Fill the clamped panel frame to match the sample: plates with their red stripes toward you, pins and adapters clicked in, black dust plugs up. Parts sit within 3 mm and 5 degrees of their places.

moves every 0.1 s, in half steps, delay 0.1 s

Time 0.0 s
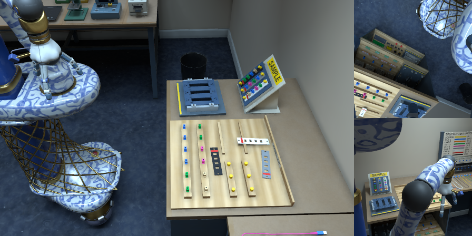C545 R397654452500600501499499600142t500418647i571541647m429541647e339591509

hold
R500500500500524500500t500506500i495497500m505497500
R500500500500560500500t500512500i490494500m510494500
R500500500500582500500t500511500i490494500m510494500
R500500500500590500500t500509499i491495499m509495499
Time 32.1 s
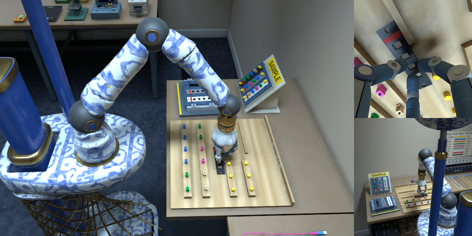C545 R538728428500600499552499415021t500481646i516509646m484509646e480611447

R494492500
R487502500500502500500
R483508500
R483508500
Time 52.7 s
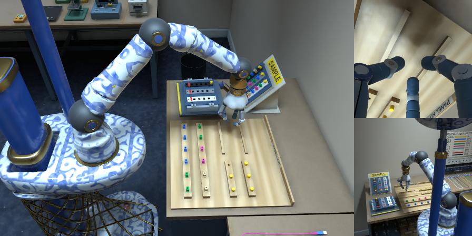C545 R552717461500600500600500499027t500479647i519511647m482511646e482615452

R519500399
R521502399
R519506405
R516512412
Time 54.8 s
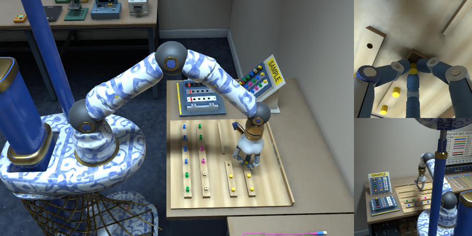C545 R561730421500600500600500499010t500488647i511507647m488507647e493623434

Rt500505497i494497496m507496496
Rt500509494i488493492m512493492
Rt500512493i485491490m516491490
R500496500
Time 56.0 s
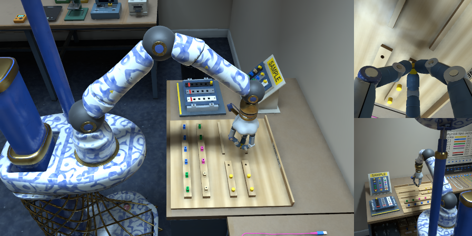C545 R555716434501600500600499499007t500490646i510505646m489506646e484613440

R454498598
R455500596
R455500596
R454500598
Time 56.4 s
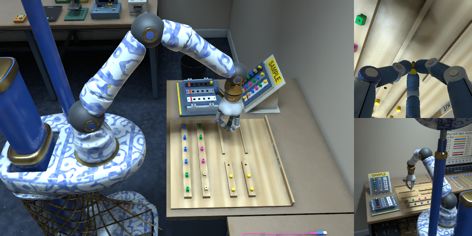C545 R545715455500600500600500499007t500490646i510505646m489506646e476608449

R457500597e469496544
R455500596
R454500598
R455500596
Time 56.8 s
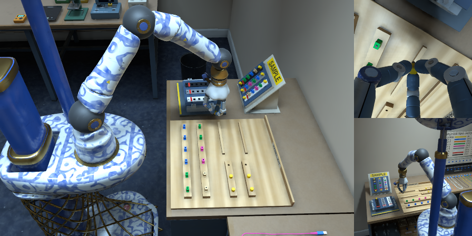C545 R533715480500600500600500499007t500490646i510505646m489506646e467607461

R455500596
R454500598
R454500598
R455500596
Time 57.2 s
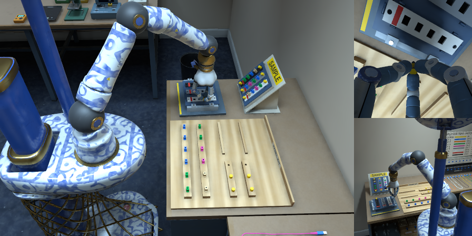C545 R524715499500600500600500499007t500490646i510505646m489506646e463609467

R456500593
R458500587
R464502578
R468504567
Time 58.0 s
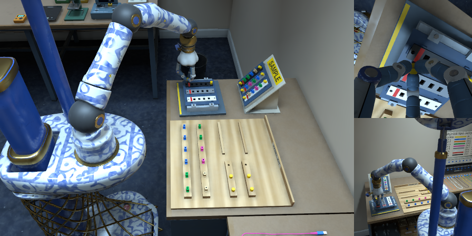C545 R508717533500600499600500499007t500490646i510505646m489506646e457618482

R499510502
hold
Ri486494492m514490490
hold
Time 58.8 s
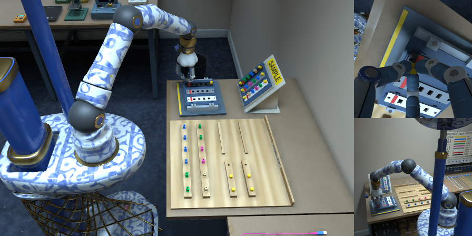C545 R510719533500600500600500499007t500490646i510506646m489506646e458619482

R524500494
R512500496
R504500499501500498500
hold
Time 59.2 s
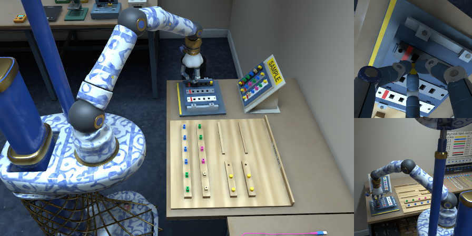C545 R515719532500600500600500499007t500490646i510506646m489506646e461621482

hold
R499504504
R499508508i487493493m515491491
R500508506
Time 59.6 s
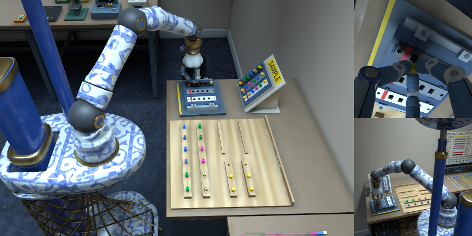C545 R515719532500600500600500499007t500490646i510506646m489506646e461621482

R499506502
R500506500
R500506500
hold
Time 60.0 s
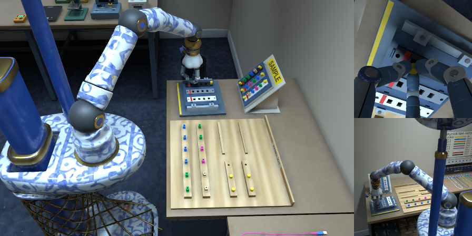C545 R515721533500600500600500499007t500490646i510505646m489506646e461622483

hold
hold
R498502499
R499506497
R499508497
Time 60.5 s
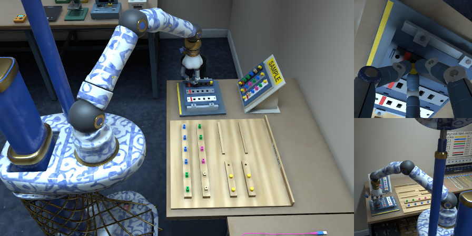C545 R514722533500600500600500499007t500490646i510505646m489506646e461622483

R499506496
R499504497
hold
hold
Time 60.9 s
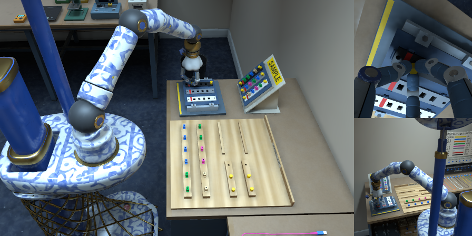C545 R514723532500600500600500499007t500490646i510505646m489506646e461622483

hold
R501500498t500508496i489495495m511493494
Rt500503498i496498498m504498498
Rt500499500i501500500m499500500
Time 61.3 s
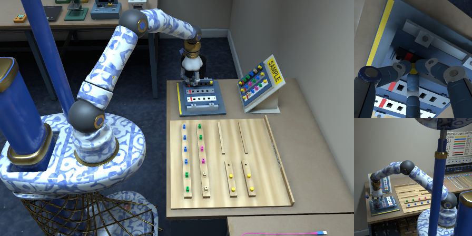C545 R514724532500600500600500499008t500489646i511506647m489507646e462622483

Rt500499500i501501500m499500500
Rt500498500i501501500m499501500
Rt500498500i502501500m498501500
Rt500494500i505503500m495503500
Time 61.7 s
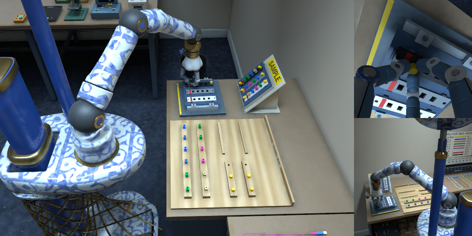C545 R514724532500600500600500499012t500487646i512507647m487507647e462622483

Rt500494500
hold
hold
Rt500499500i501501500
hold
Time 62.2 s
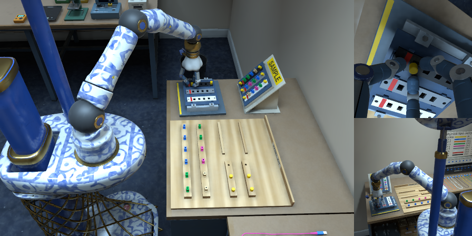C545 R514723532500600500600500499024t500480646i517510647m483510647e462622483

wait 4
R499500502t500504500i495497500m505497500
hold
R499500502t500504501i495497500m505497500
Rt500504500i495497499m505497499
Rt500505500i495497500m505497500
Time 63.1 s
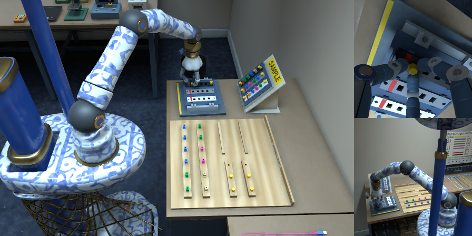C545 R514724533500600500600500499014t500485647i513507647m487507647e461623484

Rt500506500i495497500m503498500
Rt500503500i500501500m500500499
Rt500504498i493497496m507496496
Rt500508495i487493492m513492492
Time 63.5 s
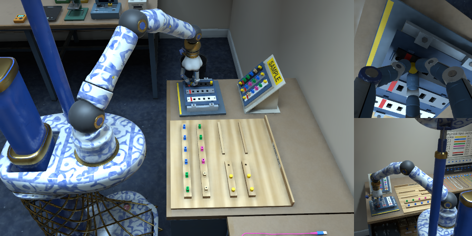C545 R514723533500600500600500499010t500488647i511507648m488507647e461623484

Rt500511493i483490489m517490489
Ri484491490m516491490
R500496500
Rm516492491
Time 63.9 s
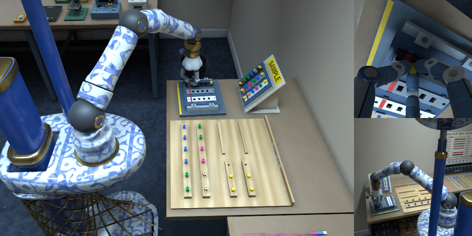C545 R514724533500600500600500499007t500489646i510505647m490505646e462623484

R501496498
R499498496
R499500496
R501502498
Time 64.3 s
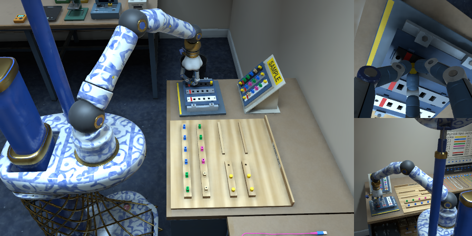C545 R514723532500600500600500499007t500489646i510505647m490506646e461622483

hold
hold
hold
Rt500505498i492496496m508496496
Rt500501500i499500500m501500500
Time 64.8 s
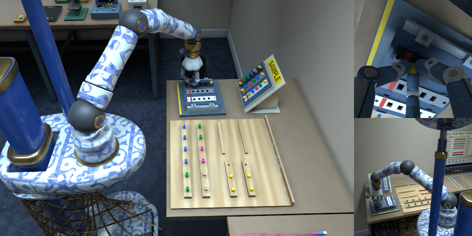C545 R514723532500600500600500499007t500489646i510505647m490506647e462622483

Rt500499500i501500500m499500500
Rt500499500i501501500m499501500
Rt500498499i501501499m498501499
Rt500497499i502501499m498501499
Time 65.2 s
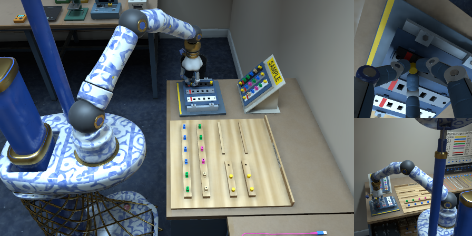C545 R514723532500600500600500499012t500487646i512506647m488507647e462622483

Rt500494500i506503500m495503500
Ri505503500
hold
Rt500498500
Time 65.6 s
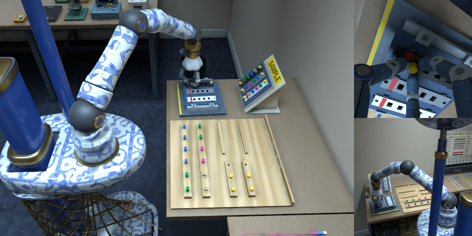C545 R514723532500600500600500499023t500480646i517509646m483510647e462622483

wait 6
Rt500504500i496498500m505497500
R499500502
Rt500504500i496498500m505497499
Rt500504500i495498500m505497499
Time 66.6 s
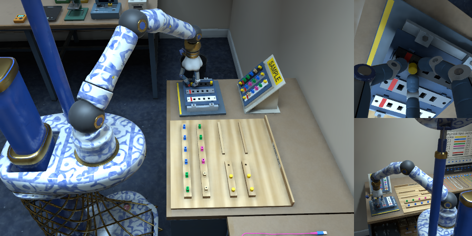C545 R514723532500600500600500499017t500483646i514508647m486508647e462622483

Rt500504500i496498500m505497500
Rt500504500i495498500
Rt500504501i500500499m500501500
Rt500504500
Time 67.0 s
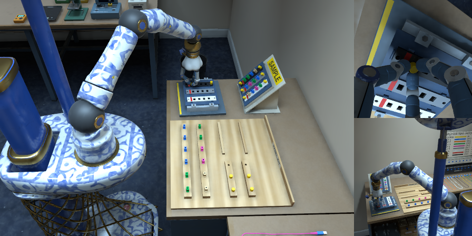C545 R514723532500600500600500499010t500488646i512507648m489506648e461622483

Rt500502499i495497498m506497497
Rt500505497i488493495m513492494
Rt500509494i483490491m517489490
R500498500t500511494i482491490m517491490
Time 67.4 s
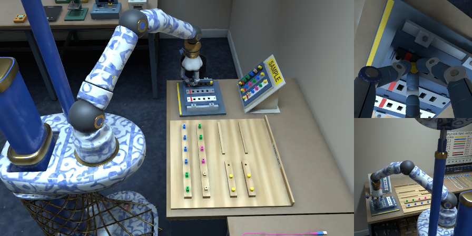C545 R514723532500600500600500499007t500489647i511506647m490505647e461622483

R497496501e494502504
R499496504t500510494i483492490e494504506
R499498508t500508495i486493492m514493492
Rt500506496i488495493m512494493
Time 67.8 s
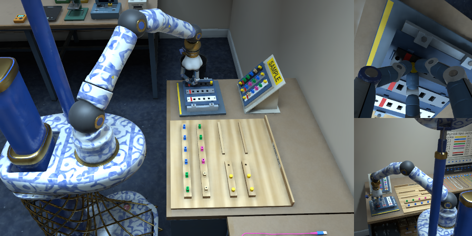C545 R514723533500600500600500499006t500490646i511505647m491505647e461623484

R497502501
Rt500507496i487494493m513494493
Rt500509496i485494492m514493492
Rt500510495i484493491m516492491
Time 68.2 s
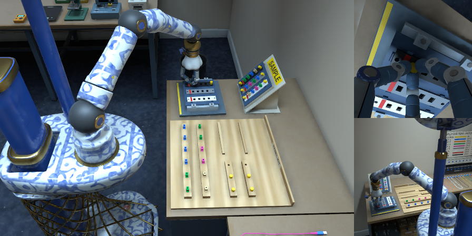C545 R514723533500600500600500499006t500489646i511506647m491505647e461623484

Ri483492490m516491490
Rt500507496i487494493m512493493
Rt500502499i496498498m504498498
Rt500499500i501500500m499500500
Rt500499500i501501500m499501500
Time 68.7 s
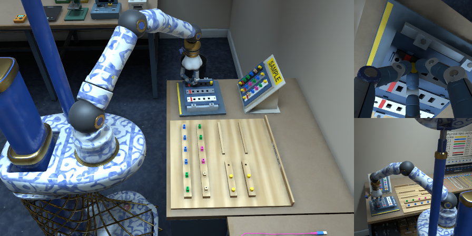C545 R514723533500600500600500499008t500489646i511506647m490505647e461623484

R500500500t500498500i501501500m499501500
Rt500497500i502501500m498501500
Rt500494500i505503499m494503499
Rt500494500m493504499
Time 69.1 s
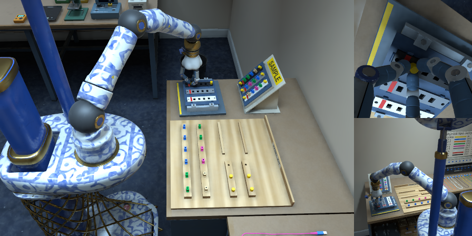C545 R514723533500600500600500499012t500487646i513507647m488507647e461623484

Rm495503500
Rm498502500
Rt500499500
Rt500499501
hold
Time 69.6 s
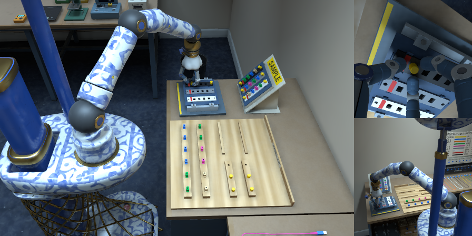C545 R514723533500600500600500499024t500480647i518510646m483510646e461623484

hold
hold
hold
R501502498
R501504496
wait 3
Rt500506500i496498500m504498500
hold
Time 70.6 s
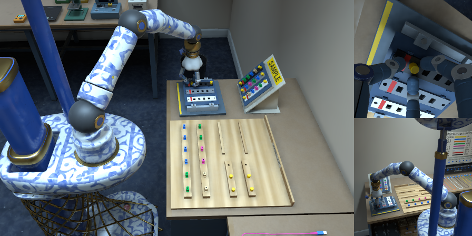C545 R514724533500600500600500499024t500480647i517510646m483510646e461623484

Rt500506499m504498500
Rt500506500i496498500m504497500
Rt500505500i496498500m504497500
Rt500505500i496498500m504497500
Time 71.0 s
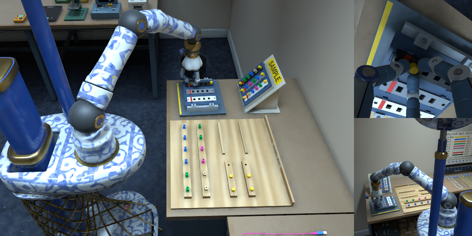C545 R514724533500600500600500499012t500488647i513507646m487507647e461623484

Rt500501500i499500500m501500500
Rt500505497i494496496m506497496
Rt500509495i489493493m512493493
Rt500512493i485491491m515491491
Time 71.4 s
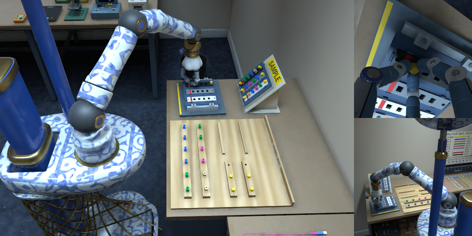C545 R514724533500600500600500499009t500490647i512507647m489507647e461623484

hold
hold
R500498500
R500496500
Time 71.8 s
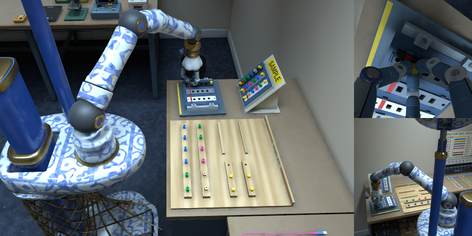C545 R514724533500600500600500499007t500491646i511506646m490506646e461623484

R501496503
R501498504
R501500503
R500502500
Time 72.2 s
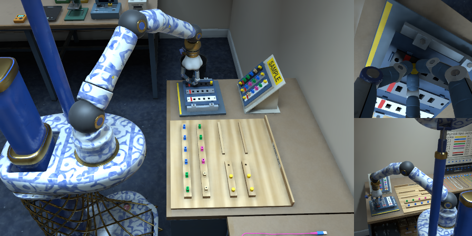C545 R515723534500600500600500499007t500491646i511506646m490506646e461624485

hold
R500500500
hold
hold
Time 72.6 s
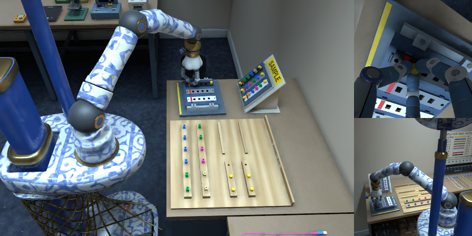C545 R515724534500600500600500499007t500491646i511506646m490506646e461624485

Rt500505497i493496496m507496496
Rt500501500i499500500m501500500
Rt500499500i501500500m499501500
Rt500499500i501501500m499501500
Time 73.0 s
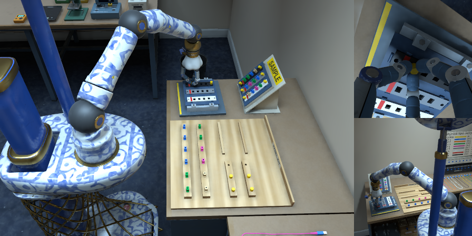C545 R515723534500600500600500499009t500490647i512507646m489506646e461624485

Rt500498499i502501499m498501499
Rt500497500i502501500m498501500
Rt500492500i506504500m494503500
Ri505503500m496503500
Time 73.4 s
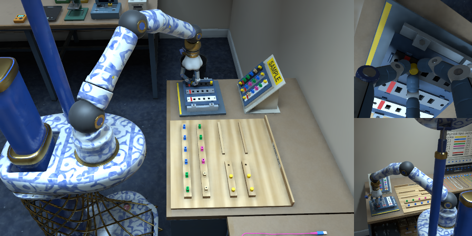C545 R515724534500600500600500499016t500485646i515508646m486508646e461624485

Rt500495500i502501500m497502500
hold
Rt500499500
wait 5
R499498502t500505500i497498500m503498500
hold
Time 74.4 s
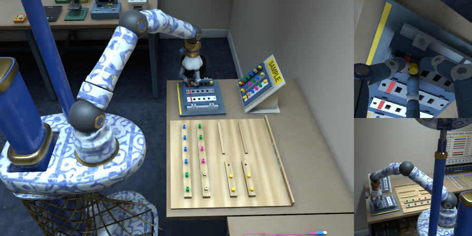C545 R515723534500600500600500499022t500481646i516509646m483510646e461624485

Rt500505500i497498500m503498500
R500500500t500505500i497498500m503498500
Rt500505500i497498500m503498500
Rt500505500i496498500m504498500
